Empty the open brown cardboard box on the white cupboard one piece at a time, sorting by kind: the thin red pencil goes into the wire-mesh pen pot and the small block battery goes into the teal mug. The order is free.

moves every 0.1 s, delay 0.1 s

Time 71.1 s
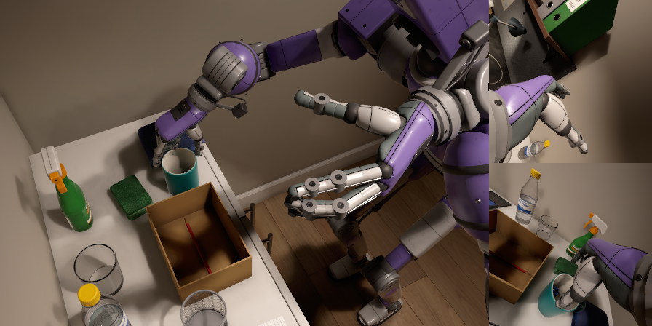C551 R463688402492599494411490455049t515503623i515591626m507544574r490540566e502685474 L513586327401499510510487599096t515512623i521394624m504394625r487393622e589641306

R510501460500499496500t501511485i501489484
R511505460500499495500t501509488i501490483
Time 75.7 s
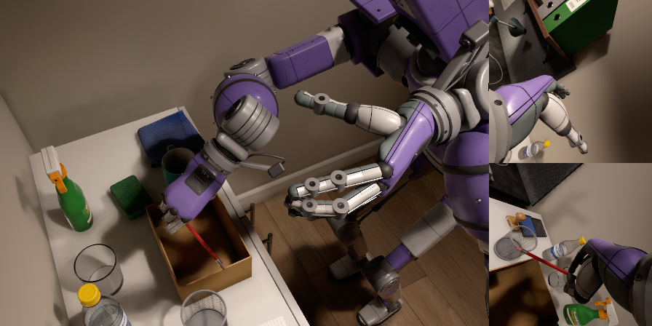C551 R469669353454588513451487414000t518536606i519553607m507545565r490542557e501662435 L514586327401499510510487599096t515512623i521394624m504394625r487393622e589641306

R502495470508487512500
R502496470507487512500
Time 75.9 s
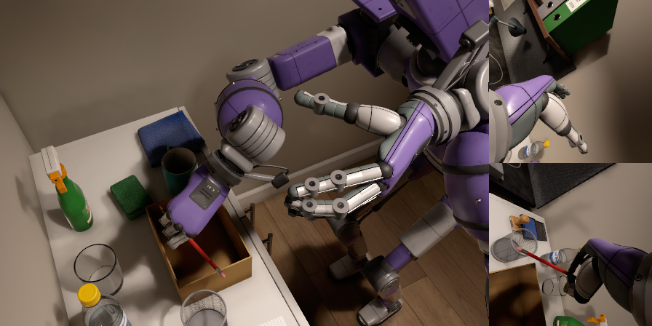C551 R469668346445582514461489409000t518536606i519553607m507545565r490542557e503660430 L514586327401499510510487599096t515512623i521394624m504394625r487393622e589641306

R502497470507487512500e507488485
R502496470507487512500
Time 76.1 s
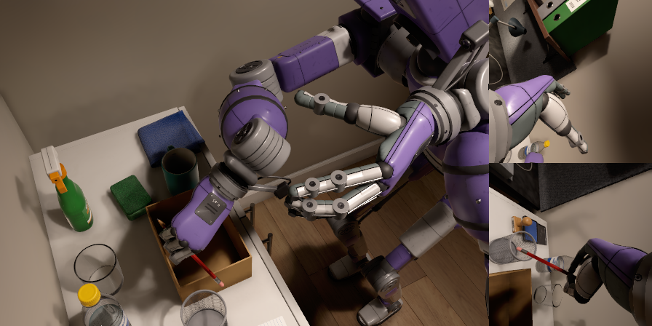C551 R470667339436576512471491405000t518536606i519553607m507545565r490542557e504657427 L514586327401499510510487599096t515512623i521394624m504394625r487393622e589641306

R502496471507487512500e507485487
R502497474506488511500e506483488
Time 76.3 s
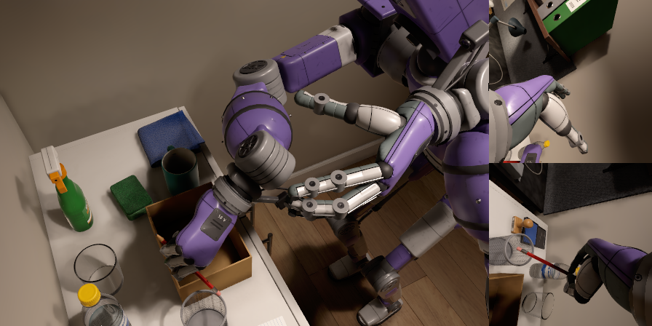C551 R470666333429569510481495402000t518536606i519553607m507545565r490542557e506654423 L514586326401499510510487599096t515512623i521394624m504394625r487393622e589641306

R502497477505490509500e506483491
R501497483504493507500e506487491
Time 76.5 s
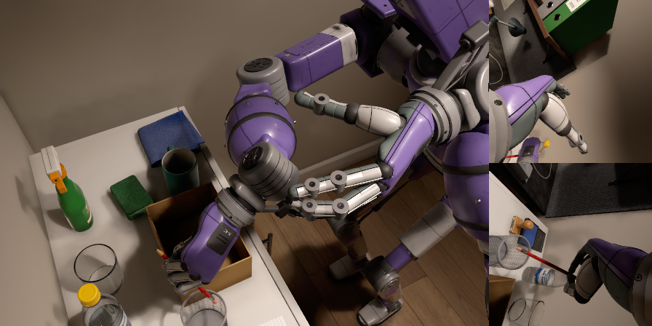C551 R470665328423564507489498401000t518536606i519553607m507545565r490542557e508650421 L514586327401499510510487599096t515512623i521394624m504394625r487393622e589641306

R501498488503495505500e505491493
R500499494501497502500e502496497
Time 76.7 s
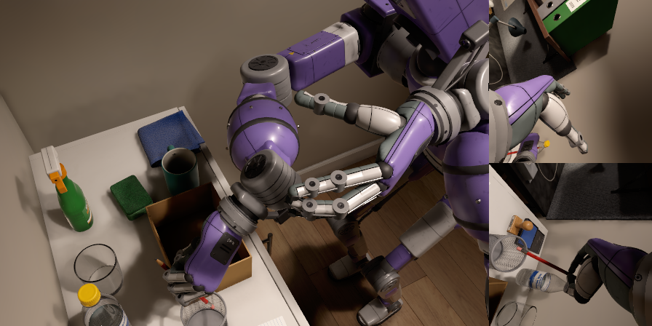C551 R470664325420560506492500400000t518536606i519553607m507545565r490542557e509648419 L514586326401499510510487599096t515512623i521394624m504394625r487393622e589641306

Re500499499
hold
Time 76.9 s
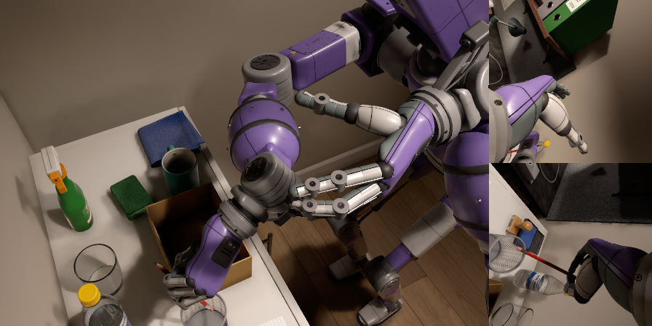C551 R470664324420560505494500400000t518536606i519553607m507545565r490542557e509648419 L514586327401499510510487599096t515512623i521394624m504394625r487393622e589641306

hold
R501511501e498502502
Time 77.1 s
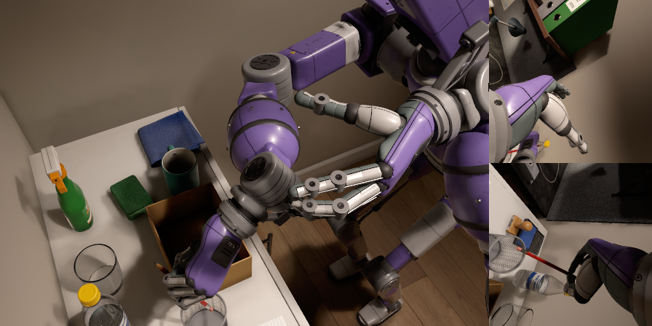C551 R470664324420560505494500400000t518536606i519553607m507545565r490542557e509648419 L514586326401499510510487599096t515512623i521394624m504394625r487393622e589641306

R502523501e496501506
R502533501e496502505
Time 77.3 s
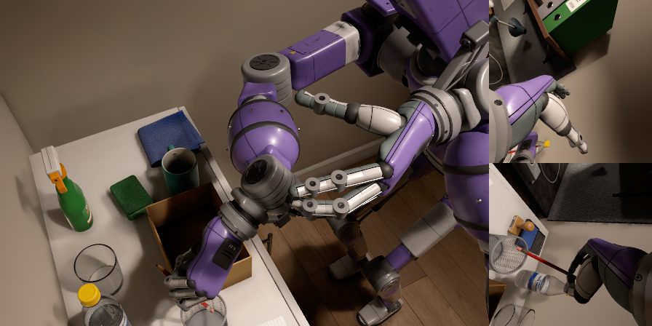C551 R470669325420560505494500400000t518536606i519553607m507545565r490542557e508648420 L514586327401499510510487599096t515512623i521394624m504394625r487393622e589641306

R503539501e497509504
R503539501e498514504
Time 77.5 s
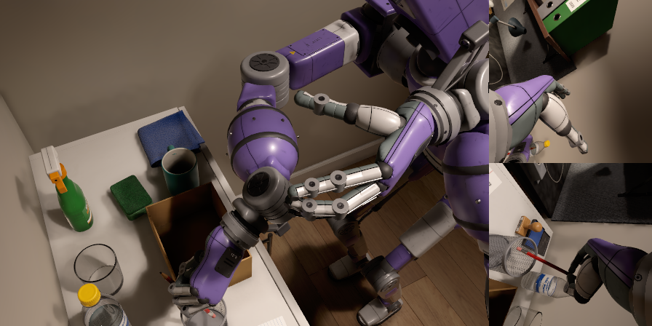C551 R471677325420560505493500400000t518536606i519553607m507545565r490542557e508650421 L514586327401499510510487599096t515512623i521394624m504394625r487393622e589641306

R503536501e500519501
R502529501e501518500
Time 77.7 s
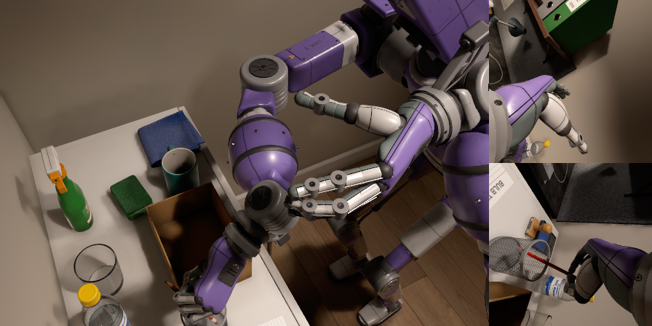C551 R471685325420560505494500400000t518536606i519553607m507545565r490542557e507653421 L513586327401499510510487599096t515512623i521394624m504394625r487393622e589641306

R503524501e501513501
R502517501
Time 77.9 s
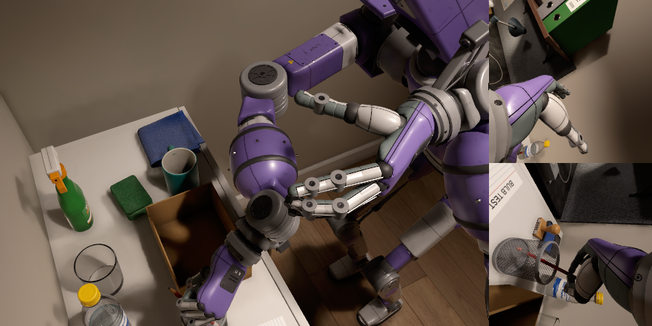C551 R472691325420560505494500400000t518536606i519553607m507545565r490542557e508656422 L513586327401499510510487599096t515512623i521394624m504394625r487393622e589641306

R501511501t500502499i500497498
R500506500t500501500i500499500
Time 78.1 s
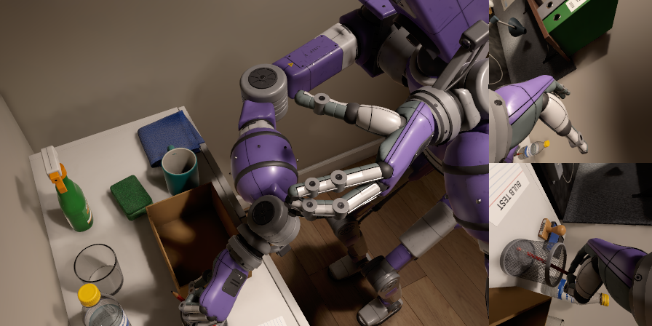C551 R472693326420560505494500400000t518536606i519553607m507545565r490542557e508658422 L514586327401499510510487599096t515512623i521394624m504394625r487393622e589641306

Rt500499500i500501500
R500501500t500498500i500502500
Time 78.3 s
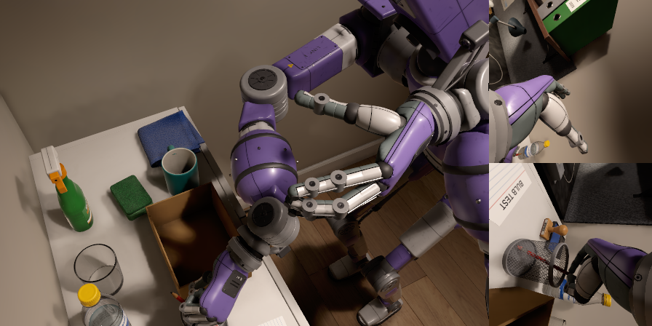C551 R472694325420560505494500400000t518536606i519553608m507545565r490542557e508658422 L514586327401499510510487599096t515512623i521394624m504394625r487393622e589641306

Rt500498500i500502500
R500500500t500496500i499506500m500500501r500500501
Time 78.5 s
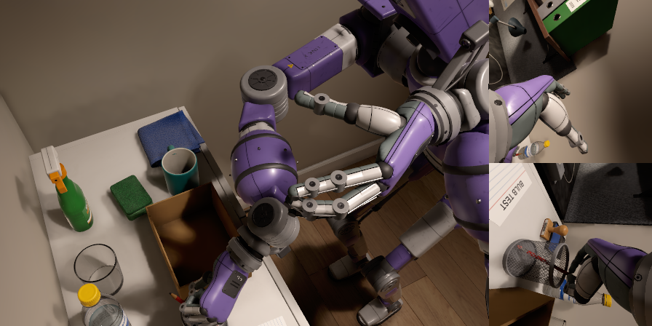C551 R472694326420560505494500400000t518535606i519555608m507545565r490542557e508658422 L514586327401499510510487599096t515512623i521394624m504394625r487393622e589641306

Rt500494501i499509500m500499505r500499505
Rt500498500i499505500m500500506
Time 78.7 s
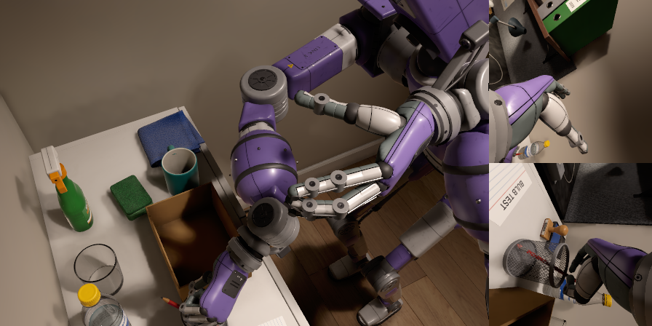C551 R472694325420560505494500400005t517532606i518559608m507544567r490542559e508658422 L514586327401499510510487599096t515512623i521394624m504394625r487393622e589641306

R506495500t500497500i499505500m500500506r500499506
R515488499t500493500i499508500m500500504r500499504
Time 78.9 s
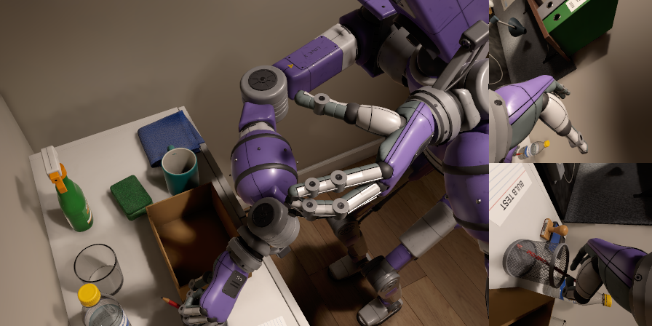C551 R473693326420560505494500400007t517531606i518562608m507544571r490541562e508658422 L513586327401499510510487599096t515512623i521394624m504394625r487393622e589641306

R522478498500500498500t499488501i498514500r500499503
R526469498500500496500t498485505i498516504m500499502r500500502
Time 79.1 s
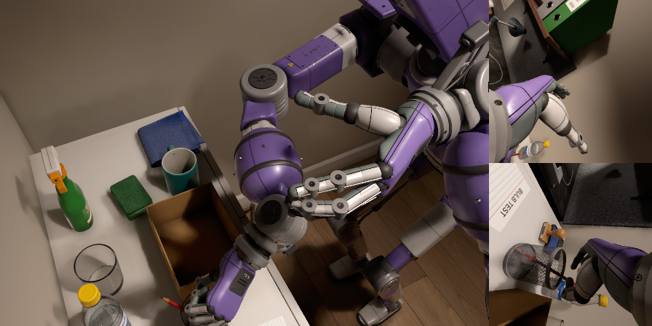C551 R478689325421561505494500400018t517524606i517569608m507544573r490540565e508656421 L513586327401499510510487599096t515512623i521394624m504394625r487393622e589641306

R525462498500500493500t497484512i498517513r500500501e501474497
R522456498499500491500t498485515i499517516e502462496
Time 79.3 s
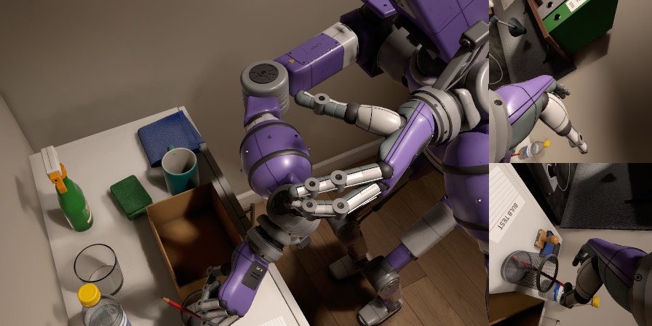C551 R483681325424565505494500400033t516514612i515581614m507543574r490540566e508651420 L513586327401499510510487599096t515512623i521394624m504394625r487393622e589641306

R518457499499500490500t500482513i500514512e503457499
R515461499500500490500t503481506i500512505e505461499
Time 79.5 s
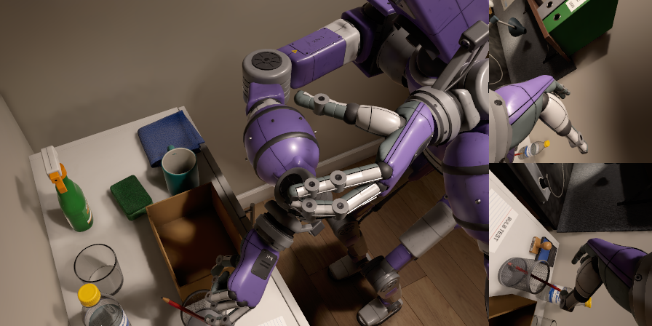C551 R488672324429570504494500400049t515503623i515593624m507543574r490540566e509642420 L514586327401499510510487599096t515512623i521394624m504394625r487393622e589641306

R512469499500500492500t501485500i500513499e506470500
R509477499500500494500t499491498e505480500
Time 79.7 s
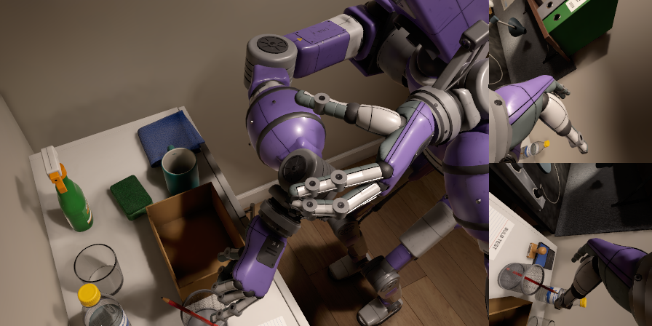C551 R491665324433574504494500400065t517492624i515601625m507543574r490540566e510635420 L514586327401499510510487599096t515512623i521394624m504394625r487393622e589641306

R505486500500500496500e503489500
hold
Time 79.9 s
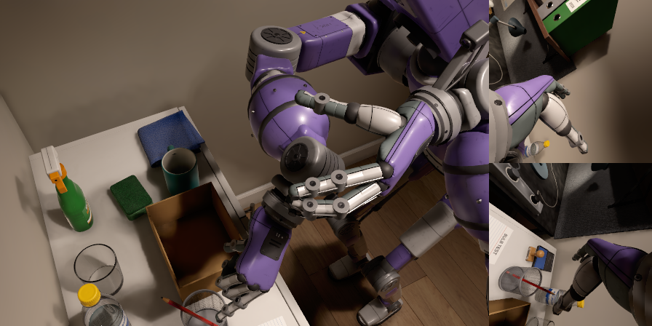C551 R492662324436576504494500400069t515488623i515602625m507543574r490540566e511632419 L514586327401499510510487599096t515512623i521394624m504394625r487393622e589641306

R500499500
hold
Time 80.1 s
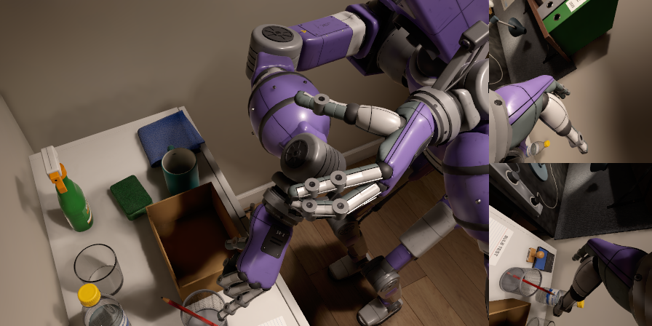C551 R492661324436577504494500400070t515488623i515602625m507543574r490540566e511632419 L513586327401499510510487599096t515512623i521394624m504394625r487393622e589641306

hold
hold
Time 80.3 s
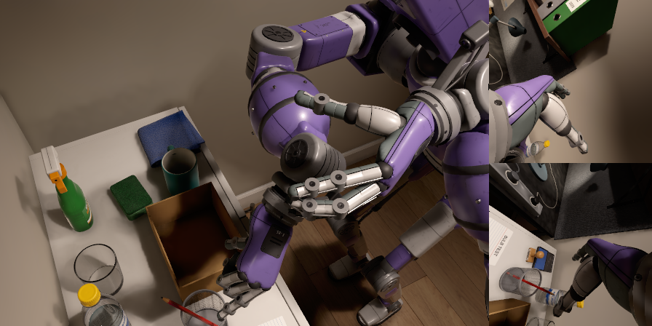C551 R492661324436577504494500400070t515488623i515602625m507543574r490540566e511632419 L514586327401499510510487599096t515512623i521394624m504394625r487393622e589641306

hold
hold
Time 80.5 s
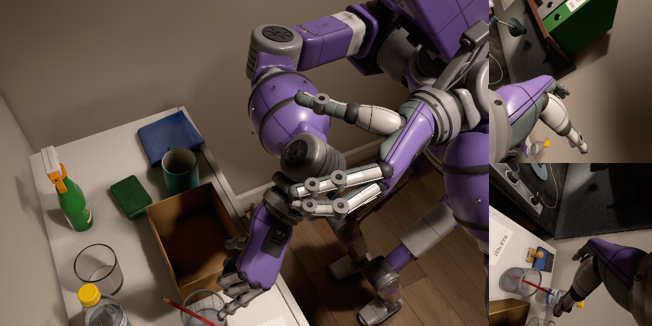C551 R492661324436577504494500400070t515488623i515602625m507543574r490540566e511632419 L514586327401499510510487599096t515512623i521394624m504394625r487393622e589641306

hold
hold
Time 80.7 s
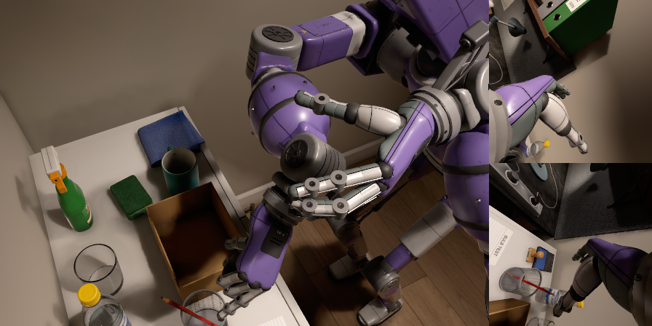C551 R492661324436577504494500400070t515488623i515602625m507543574r490540566e511632419 L514586327401499510510487599096t515512623i521394624m504394625r487393622e589641306

done
